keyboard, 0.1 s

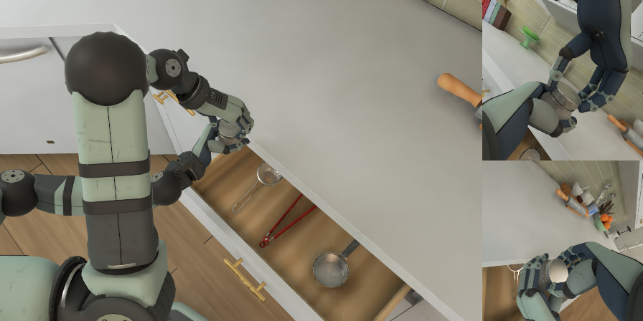R -76 723 488, 1 100 -3, 99 -2 -13, 41, tips 9 11 104, 20 64 106, 4 65 106, -10 58 102. L -52 757 490, 99 4 14, 14 0 -99, 27, tips 12 -20 102, 18 -60 104, 4 -58 104, -10 -59 102. Camera 1758, -7 87 49, 100 8 0

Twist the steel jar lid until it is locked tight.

R> w1 x15 L> x15
